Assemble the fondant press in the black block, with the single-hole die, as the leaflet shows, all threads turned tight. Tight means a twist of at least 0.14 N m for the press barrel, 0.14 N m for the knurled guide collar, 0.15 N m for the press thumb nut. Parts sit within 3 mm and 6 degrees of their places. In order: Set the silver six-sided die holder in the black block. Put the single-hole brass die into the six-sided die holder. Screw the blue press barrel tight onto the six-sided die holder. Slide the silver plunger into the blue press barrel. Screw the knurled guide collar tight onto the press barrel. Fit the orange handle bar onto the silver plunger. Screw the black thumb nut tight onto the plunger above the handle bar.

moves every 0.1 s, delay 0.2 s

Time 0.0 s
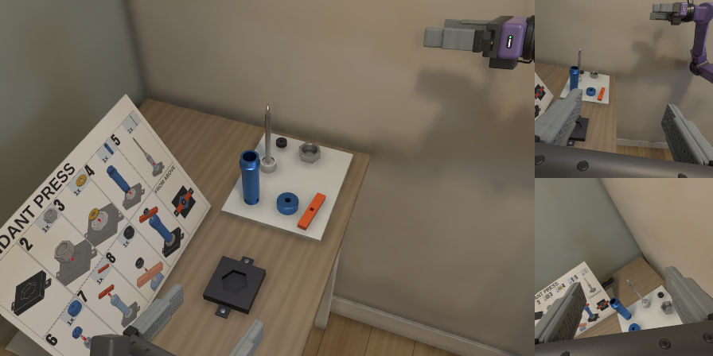C549 R563615431416524549554534577094e664665407 L482632318546522586589493455094e522610218

hold
R499501500
R496507498501497498500
R491519495502493495500e503505497
R485533491503488492500e506509495
R481546487504484491500e512512491
R479557482505481490500e513514489
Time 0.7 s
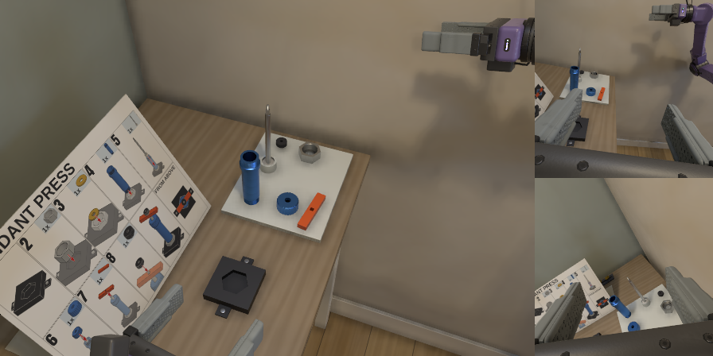C549 R562617431415525546553532579094e664666407 L482632318546522586589493455094e522610218

R480564478505478490500e517515486
R485568474505477492500e521514482
R490568473504477494500e527512479
R497566473503479497500e528507477
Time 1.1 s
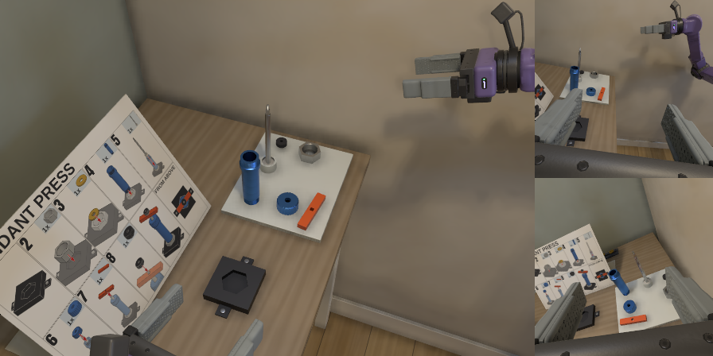C549 R555636425410534529537521590094e668671404 L482632319546522586589493455094e522610218

R502560475502482499500e528502477
R507553478501486501500e529498476
R510545483501490502500e526495477
R512537488501494502500e524493479
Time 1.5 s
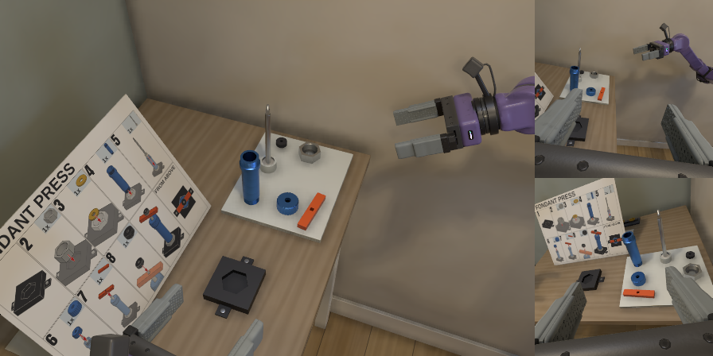C549 R552659415407537507513515598094e678674396 L482632319546522586589493455094e522610218

R511530492501496502500e520491483
R509522495e515491488
R506514497e508494493
Re505498496
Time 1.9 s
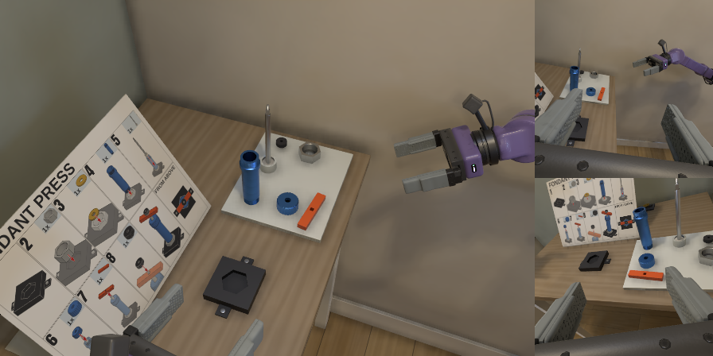C549 R556674410406535498503514599094e687672388 L482632319546522586589493455094e522610218

R501502499500500500500
hold
hold
hold
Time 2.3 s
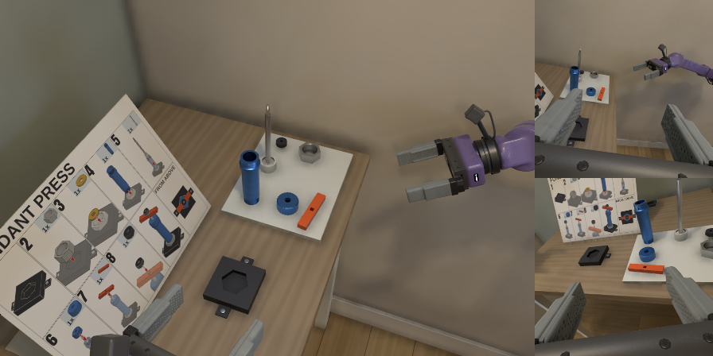C549 R558677410406534497502514599094e689670386 L482632319546522586589493455094e522610218

R501500500e498512497
Re493528494
Re488542490
Re482547489
Re477549487
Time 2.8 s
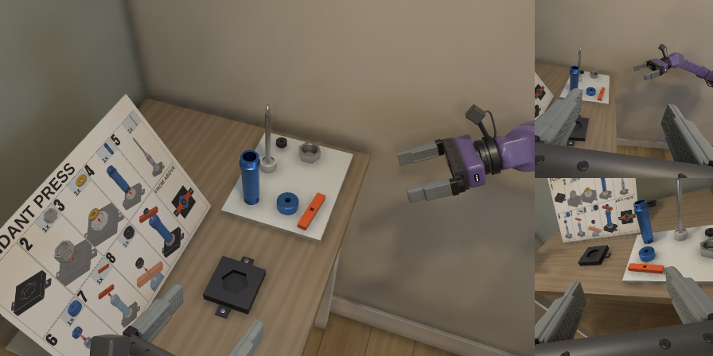C549 R558677410406534498503514599094e688674385 L482632318546522586589493455094e522610218

Re473549486
Re468548484
Re464546483
Re460544482
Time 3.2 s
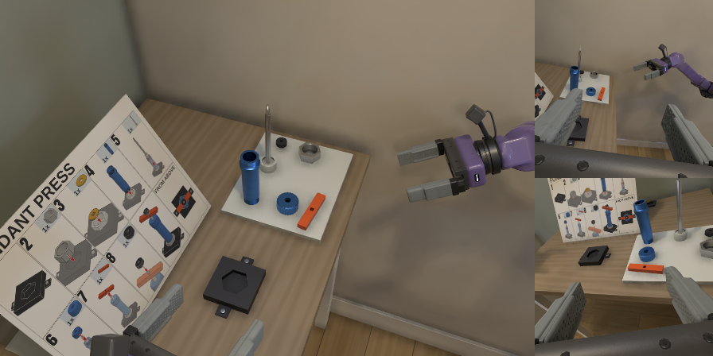C549 R558677410406534498503514599094e681691381 L482632319546522586589493455094e522610218

Re457540481
Re454536481
Re451532480
R499500499e450527481
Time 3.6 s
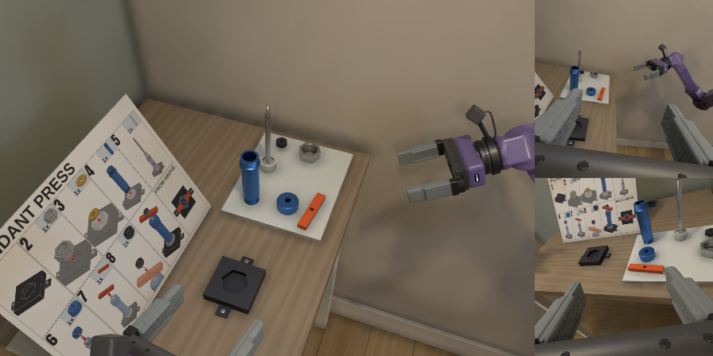C549 R558677410406534498503514599094e668707374 L482632319546522586589493455094e522610218

Re463517486
hold
hold
hold
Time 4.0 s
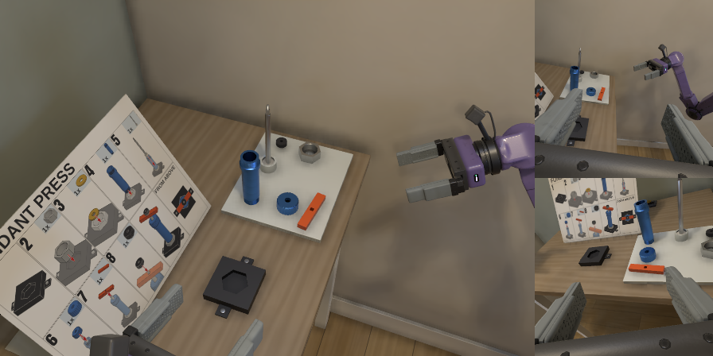C549 R558677410406534498503514599094e651717367 L482632318546522586589493455094e522610218

hold
hold
R490495509502500502469
R479489518503501503500
R465483527504501504500
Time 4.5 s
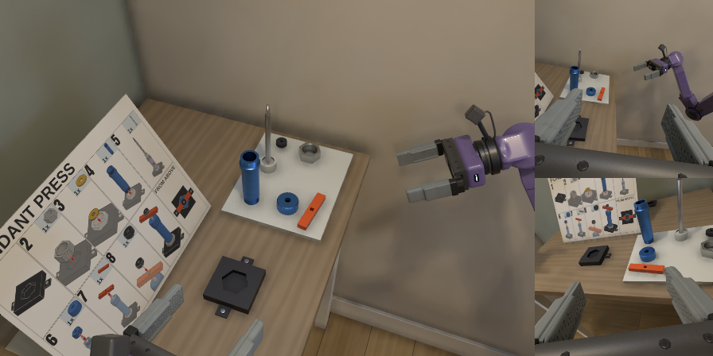C549 R558677410406534498503514599094e650717367 L482632319546522586589493455094e522610218

R458480532504502504500e451493527
R457480532503502503500e416496509
R458480529502502502500e397493494
R457481525501501500500e396483488
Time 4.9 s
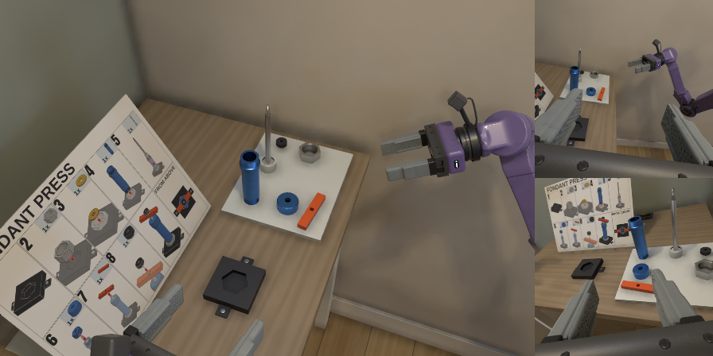C549 R548672417405531500503510599063e640715375 L482632319546522586589493455094e522610218

R452480525502502499500e408470492
R449479527501502497500e421460497
R447479527501502496500e433454501
R446479527501502495500e444450504
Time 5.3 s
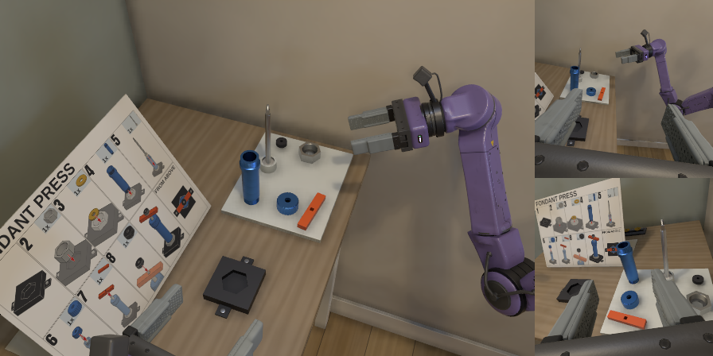C549 R532666428404529502505508600063e606710373 L482632318546522586589493455094e522610218

R446480526501502494500e450447503
R446480525501503493500e454441502
R446480524500503492500e459435501
R446481523500502491500e466428503
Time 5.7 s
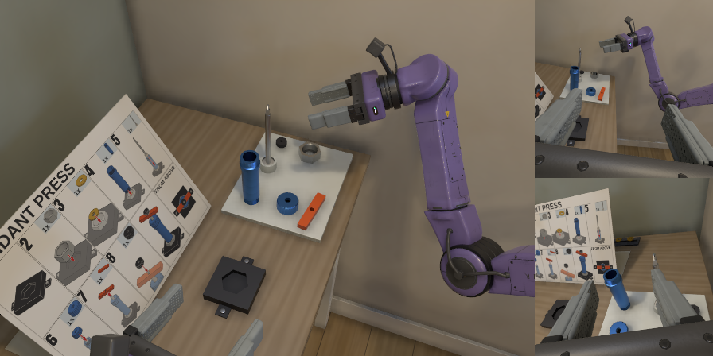C549 R513659437406535504507507600063e585693374 L482632319546522586589493455094e522610218

R446482522500502490500e475423506
R451483519500502491500e486425510
R460486514501502492500e496436513
R473489508501501495500e502455511
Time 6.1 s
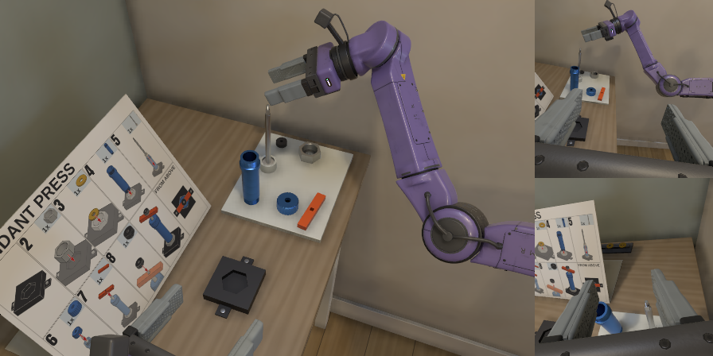C549 R494652446410544505509507599063e572669375 L482632318546522586589493455094e522610218

R486494504501501497500
hold
hold
hold
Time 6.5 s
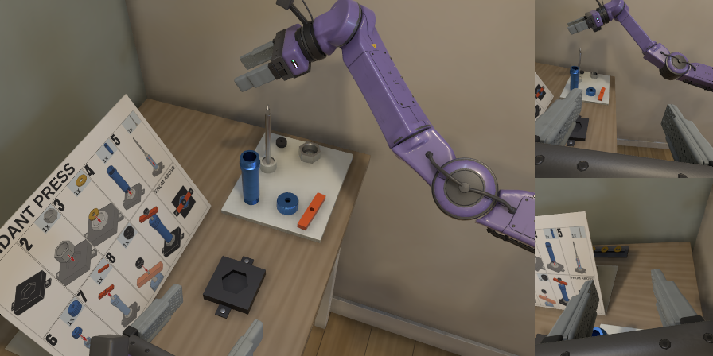C549 R483648449414551506511505599063e572650380 L482631318546522586589493455094e522610218

hold
Re498494497
R500499500e496486491
Re495480489
Re496478489
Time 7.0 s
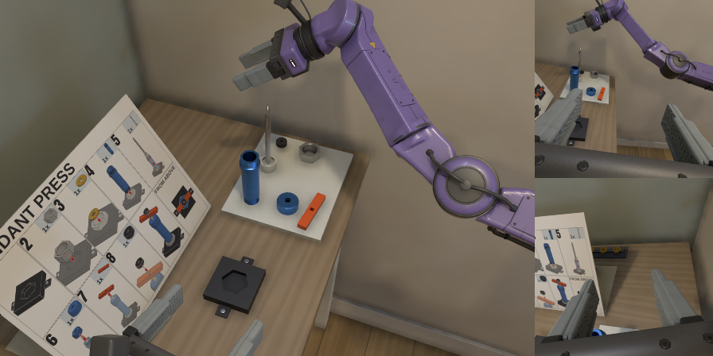C549 R483648450414551507511505599063e572650379 L482632318546522586589493455094e522610218

R500500499e497477492
Re499477492
Re501477494
Re503475495
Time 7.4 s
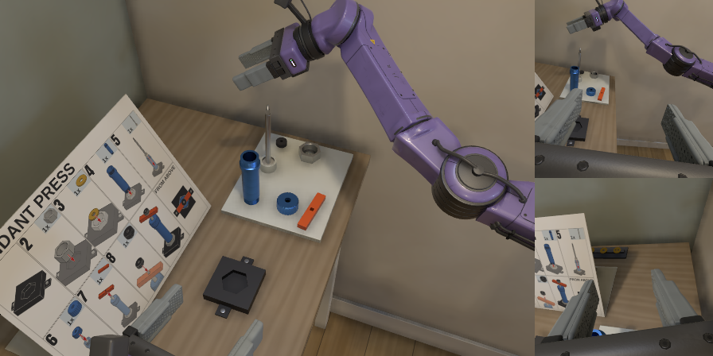C549 R482648450414551507511505599063e570642376 L482632318546522586589493455094e522610218

Re505475496
Re506476499
Re508477500
Re509478503
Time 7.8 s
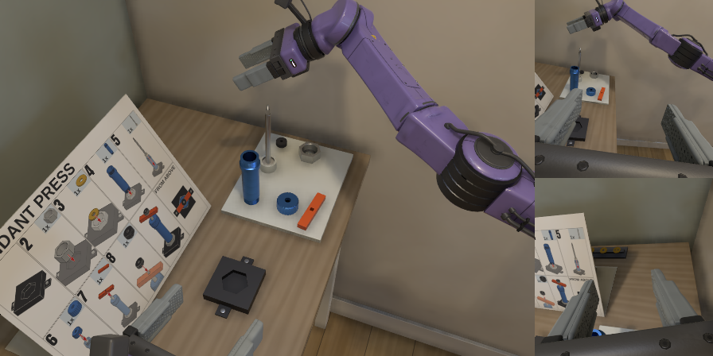C549 R483648450414551507511505599063e571634374 L482632319546522586589493455094e522610218

Re511478505
Re512480506
Re513481508
Re514483509
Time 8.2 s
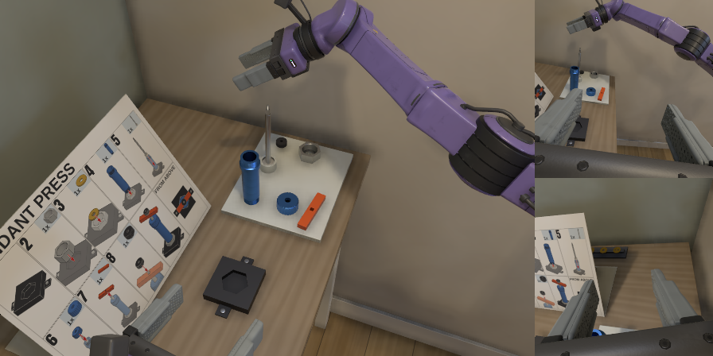C549 R483648450414551507511505599063e574626375 L482632319546522586589493455094e522610218

R500500500e515484510
Re515487511
hold
hold
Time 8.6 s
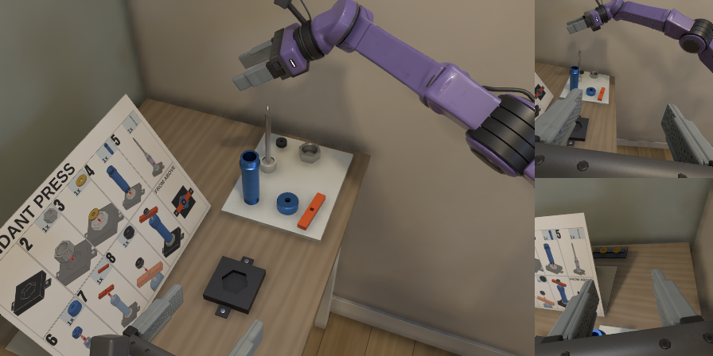C549 R482648450414551507511505599063e579620378 L482632318546522586589493455094e522610218

hold
hold
R515506502500501499500
R530513505500502499500
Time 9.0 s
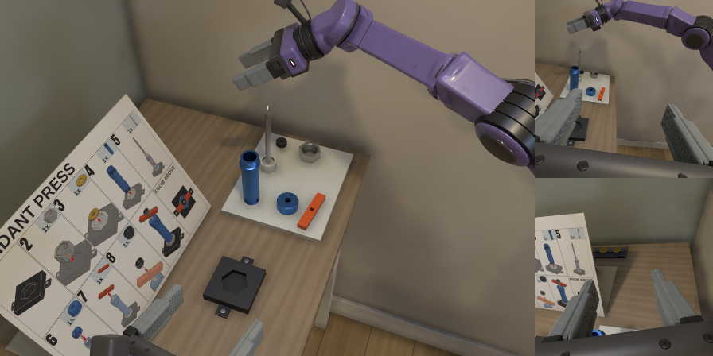C549 R482648450414551507511505599063e581618380 L482632318546522586589493455094e522610218

R546525507501504498500e517468490
R552534507501506497500
R553544508501507496500
R551549508500507495500
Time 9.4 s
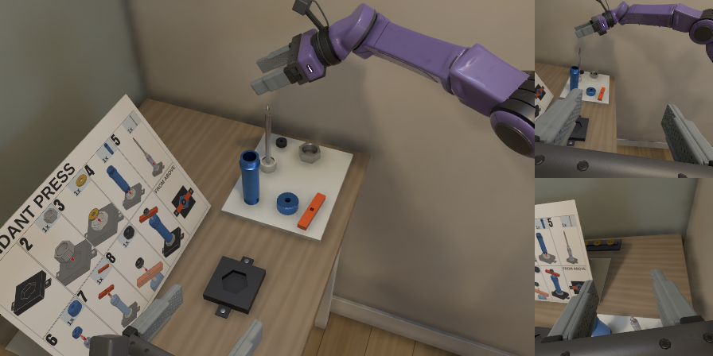C549 R493654452415552510514504599063e584611377 L482632318546522586589493455094e522610218

R548553509500508495500
R544556508501508495500
R540558508501507495500
R535558507501506496500
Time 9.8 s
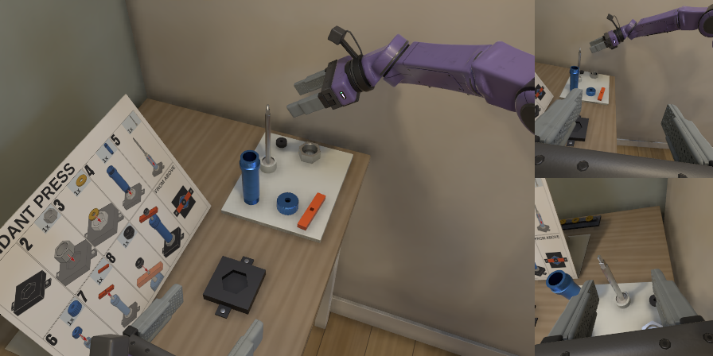C549 R511671455419556518524502597063e590604377 L482632319546522586589493455094e522610218

R525551506500505496500
R516540505
R507524503
hold
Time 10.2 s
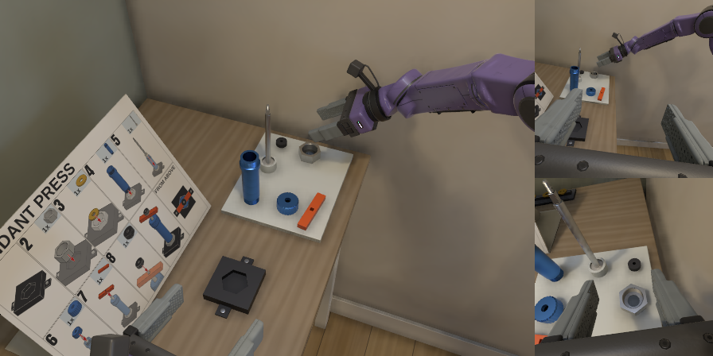C549 R522690457423560525531500595063e592607382 L482632319546522586589493455094e522610218

hold
hold
hold
hold
R496509501500501500500
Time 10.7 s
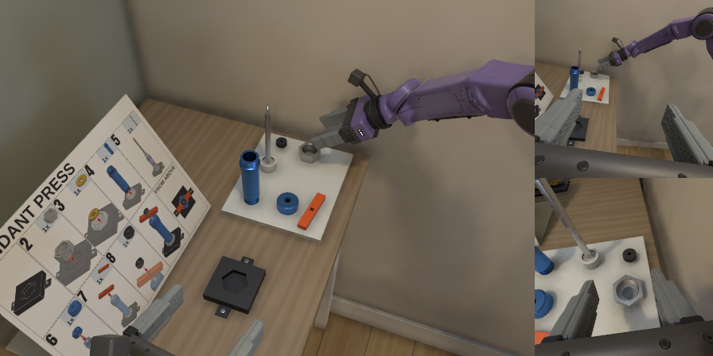C549 R523695458424560525531500595063e591609384 L482632318546522586589493455094e522610218

R491519502
R488529503
R487531504
R489527504
R491520503
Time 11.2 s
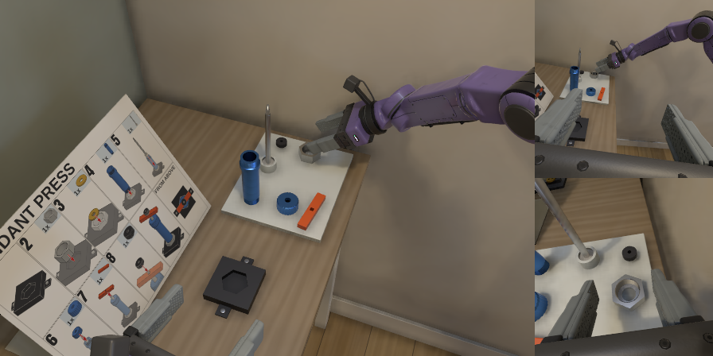C549 R521700458424560525532500595063e589613385 L482632318546522586589493455094e522610218

R495510501
R498504500
hold
hold
